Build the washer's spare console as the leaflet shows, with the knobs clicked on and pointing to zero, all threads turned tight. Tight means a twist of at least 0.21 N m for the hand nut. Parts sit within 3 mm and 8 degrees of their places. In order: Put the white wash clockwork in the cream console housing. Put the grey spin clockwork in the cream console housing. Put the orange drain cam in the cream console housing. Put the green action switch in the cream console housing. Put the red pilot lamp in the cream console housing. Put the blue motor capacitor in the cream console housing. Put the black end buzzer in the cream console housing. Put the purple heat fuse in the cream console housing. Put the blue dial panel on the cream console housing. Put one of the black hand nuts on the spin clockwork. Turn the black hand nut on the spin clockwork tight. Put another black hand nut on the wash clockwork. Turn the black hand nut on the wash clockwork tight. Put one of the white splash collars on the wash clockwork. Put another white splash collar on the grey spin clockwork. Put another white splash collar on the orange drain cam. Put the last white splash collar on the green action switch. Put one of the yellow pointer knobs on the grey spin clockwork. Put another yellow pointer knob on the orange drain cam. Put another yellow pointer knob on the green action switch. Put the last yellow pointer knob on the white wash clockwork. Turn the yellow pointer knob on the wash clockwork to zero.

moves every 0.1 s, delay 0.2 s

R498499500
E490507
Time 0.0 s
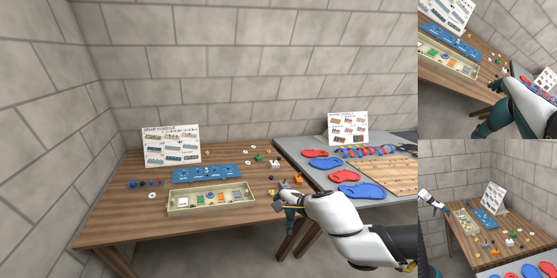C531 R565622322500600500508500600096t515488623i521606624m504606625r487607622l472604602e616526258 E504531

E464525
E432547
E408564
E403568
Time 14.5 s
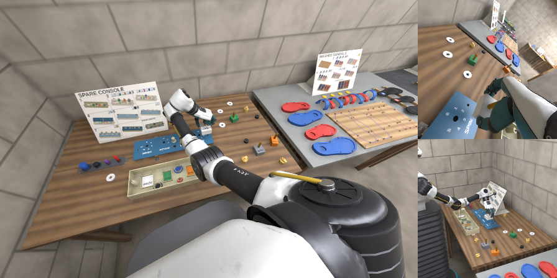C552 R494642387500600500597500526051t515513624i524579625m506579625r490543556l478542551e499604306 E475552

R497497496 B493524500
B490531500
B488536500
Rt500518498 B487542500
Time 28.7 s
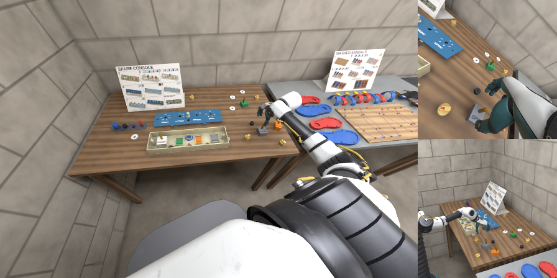C552 R577642396500600499486501599065t515506625i524587625m507587626r490540566l479539560e597595293 E475552

B495486504
B497490502
B498494501
hold
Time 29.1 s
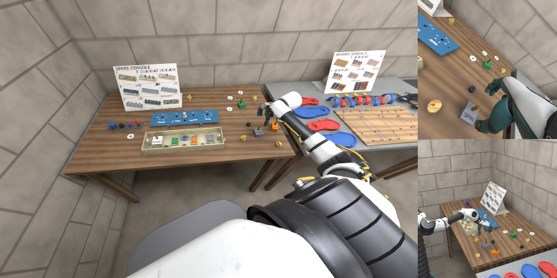C552 R577642396500600499486501599065t515506625i524587625m507587626r490540566l479539560e597595293 E475552

hold
hold
R501505499
R502512500
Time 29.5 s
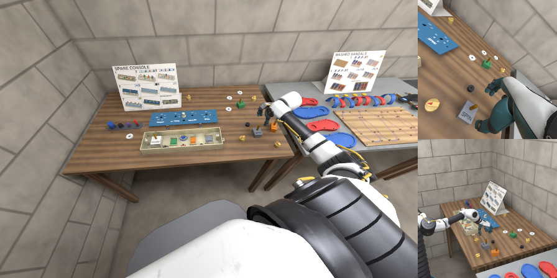C552 R577642396500600499486501599065t515506625i524587625m507587626r490540566l479539560e597595293 E475552

R502515500
R502512500501499500500
R500506499
hold
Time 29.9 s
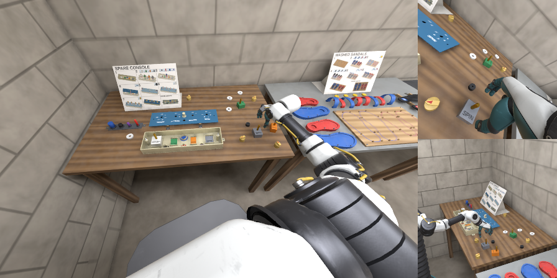C552 R578647397500600499486501599065t515506625i524587625m507587626r490540566l479539560e595598293 E475552

hold
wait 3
R500498500
hold
hold
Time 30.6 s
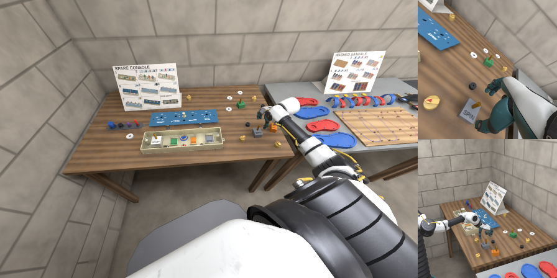C552 R578649397500600500485500599065t515506625i524587625m507587626r490540566l479539560e595599293 E475552

hold
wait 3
R498512498500502500500
R496526497500504500500
R495535497500504500500
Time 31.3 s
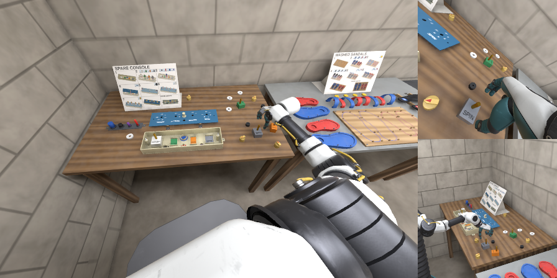C552 R578649397500600500485500599065t515506625i524587625m507587626r490540566l479539560e595599293 E475552

R497534498t500503500i500495500m500495500
R498531498
R499522499t500503500i500495500m500495500
R499511499t500503500i500495500m500495500
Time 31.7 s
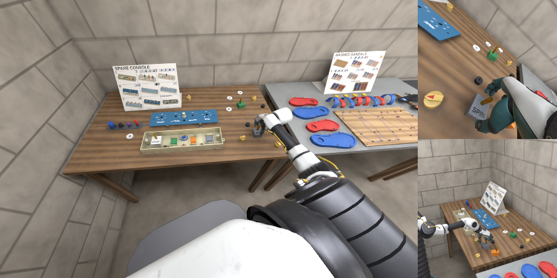C552 R577662396500600500490500599064t515507625i524586625m507586626r490540566l479539560e588607292 E475552

Rt500503500i500495500m500495500
Rt500503500i500495500m500495500
Rt500500499i500499500m500499500
Rt500507500i500498500m500497499r500500499l500500499
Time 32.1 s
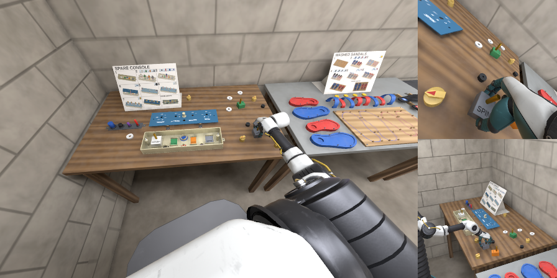C552 R577668396500600500489500599054t515510625i524579625m507579626r490540566l479539560e584610292 E475552

Rt501515498i499495499m500494498r500500497l500500497
Rt501519498i499493499m499492498l501500497
Rt501517498i499492499r500500497
Rt501518498i500489499m500489498r500500497l501501498
R500492499l500500498
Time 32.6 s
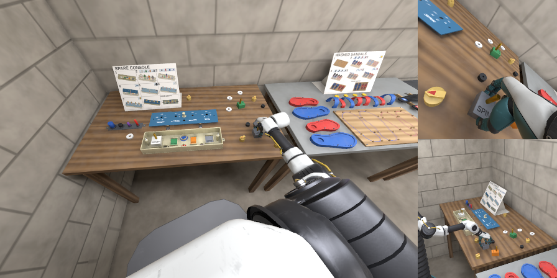C552 R577668396500600500489500599051t515512624i523578625m506578625r490540563l479539557e584610292 E475552

R500481499m500490498r500500497l500500498
R500469500i499491499r500500497l500500498
R499459500
R494453499r500501498l500501498
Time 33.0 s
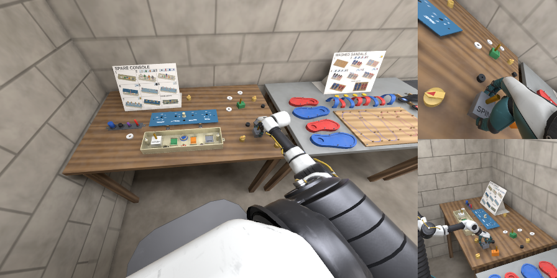C552 R577665396500600500490500599051t515511624i524577625m507577626r490540560l479540555e586609291 E475552

R485451497
R472460495
R457479493499501500500r499501499l500501499
R447492492
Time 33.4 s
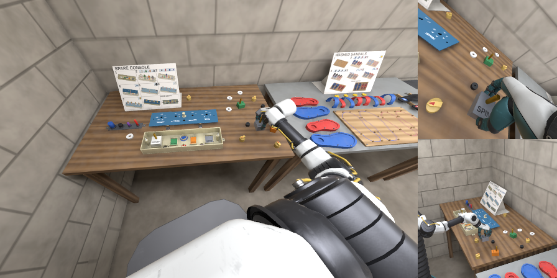C552 R576650396500600500490500599051t515512624i524577626m507577626r491540558l479540553e594601292 E475552

R442497492
R443498492t500519498r500501499
R443499492
R445499491
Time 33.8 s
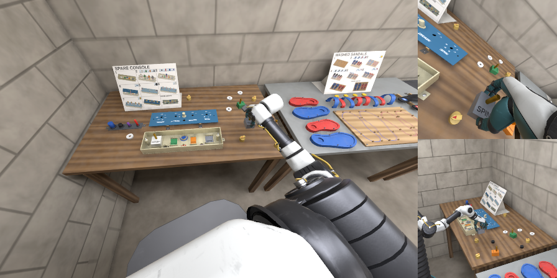C552 R555642393500600500491500600051t515512624i524577626m506577626r490541557l478542552e582611293 E475552

R445499491
R444498491
R444498491500501500500
R444499491
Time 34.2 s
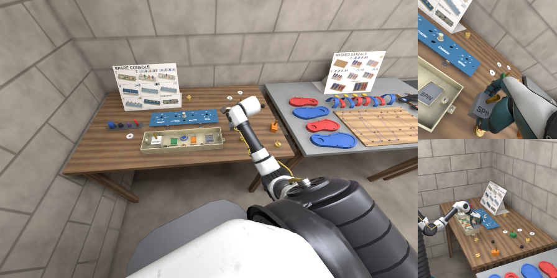C552 R532642389500600500490500600051t515512625i524577626m506577626r490542556l478542551e557623294 E475552

R445500491
R456505492
R472514494
R486516497
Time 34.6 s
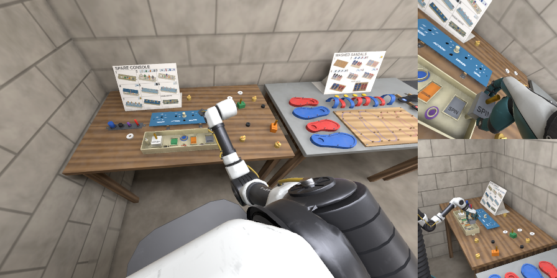C552 R509643386500600500491500600051t515512625i524577626m506577626r490542556l478542551e531626291 E475552

R496509498
hold
hold
hold
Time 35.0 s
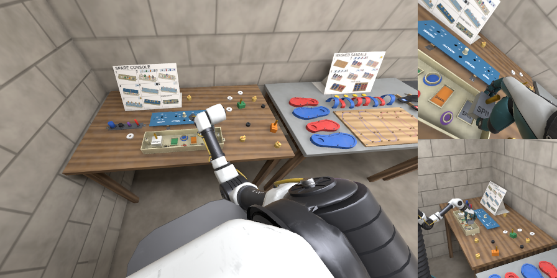C552 R502648385500600499491501600051t515511625i524577626m506577626r490542556l478542551e524626288 E475552

Rt502519498r500501499
hold
hold
hold
hold
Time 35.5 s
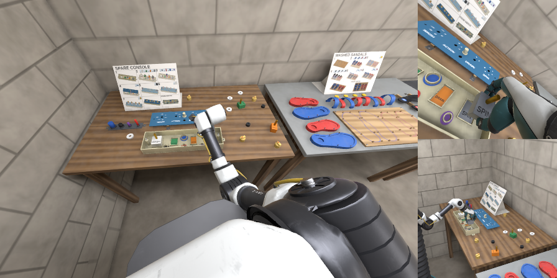C552 R502648385500600500491500600051t515511625i524577626m506577626r490543556l478542551e524626288 E475552

R498509499
R496521500500501499500
R497529499
R498527499
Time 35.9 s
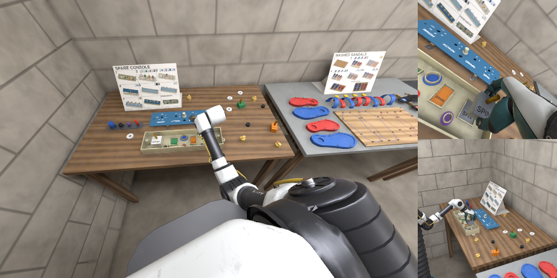C552 R501651385500600500491500600051t515512625i524577626m506577626r490543556l478542551e524626288 E475552

R500522498
R500516499
R500510499
R500507499
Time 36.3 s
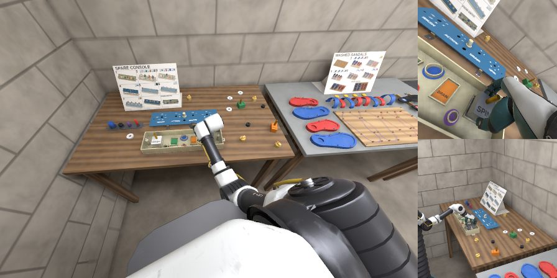C552 R501662385501600499492501600051t515512625i524577626m506577626r490543556l478542551e524627286 E475552

R499505499
R499504498
R499502498
hold
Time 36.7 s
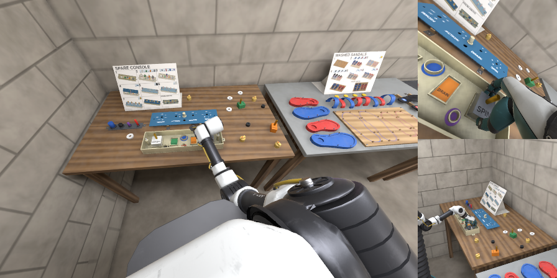C552 R501666385501600499492501600051t515511625i524577626m506577626r490543556l478542551e524628285 E475552

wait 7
Rt500510499i499495499m500495499
R499498498t500499500i500499500m500499500
Rt500498500i500502500m500502500
Rt500496500i500504500m500504500
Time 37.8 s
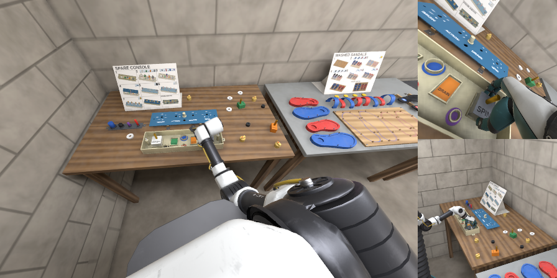C552 R501667385501600500492500600051t515511625i524578626m507577626r490543556l478542551e524628285 E475552

Ri500504500m500504500
hold
Rt501500500m500503500
R500498500t500501500m500503500
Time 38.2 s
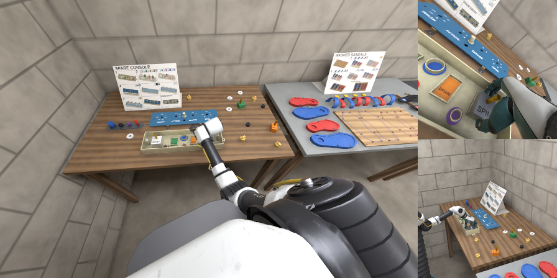C552 R501667385501600500492501600058t515508625i524581626m507580626r490543556l478542551e524628285 E475552

Rm500504500
R500490500
R500477500
R499464499t500505500i500495500m500500499r500497511l501497508
R499455498m500499500
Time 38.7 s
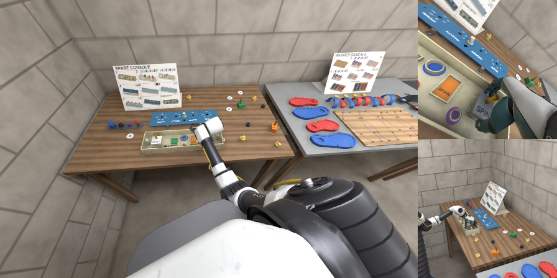C552 R501664385500600500492500600060t515508625i524582626m507583626r490543556l478542551e524628285 E475552

R499454498t500505500r500499508
R499460499t500504500
R499473498t500501500i500499500m500499500
Rt500505499i500497499m500496499r500500499
